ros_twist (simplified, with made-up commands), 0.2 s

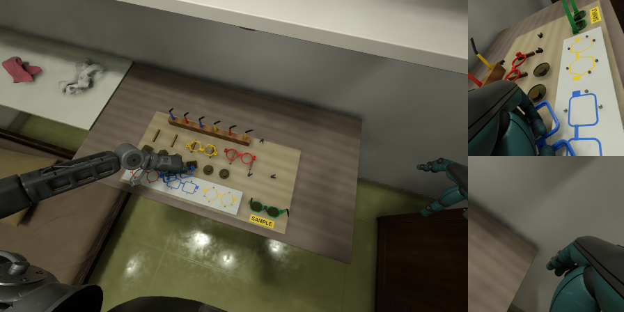R 449 -409 341, 0 0 -100, 100 0 0, 96, tips 15 -12 123, 21 106 124, 4 106 125, -13 107 122. L 356 303 49, -5 0 -100, -50 87 3, 7, tips 18 -31 107, 18 -62 108, 6 -45 63, -10 -43 56. Base. Head 17 69. Camera 213 17 821, 35 11 -93, 30 -96 0

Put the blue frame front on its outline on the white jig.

right_twist: {linear: {x: 0.000, y: 0.000, z: 0.000}, angular: {x: 0.00, y: 0.00, z: 0.00}}
right_gripper: {position: 0.096}
right_thumb: {thumb_x: 0.000, thumb_y: 0.000, thumb_z: 0.000}
right_index: {index_x: 0.000, index_y: 0.000, index_z: 0.000}
right_middle: {middle_x: 0.000, middle_y: 0.000, middle_z: 0.000}
right_ring: {ring_x: 0.000, ring_y: 0.000, ring_z: 0.000}
left_twist: {linear: {x: -0.068, y: -0.054, z: -0.016}, angular: {x: 0.00, y: 0.01, z: -1.17}}
left_gripper: {position: 0.000}
left_thumb: {thumb_x: 0.000, thumb_y: 0.000, thumb_z: 0.000}
left_index: {index_x: 0.000, index_y: 0.000, index_z: 0.000}
left_middle: {middle_x: 0.000, middle_y: 0.000, middle_z: 0.000}
left_ring: {ring_x: 0.000, ring_y: 0.000, ring_z: 0.000}
cmd_vel: {linear: {x: 0.000, y: 0.000}, angular: {z: 0.00}}
head: {pan: 0.00, tilt: 0.00}
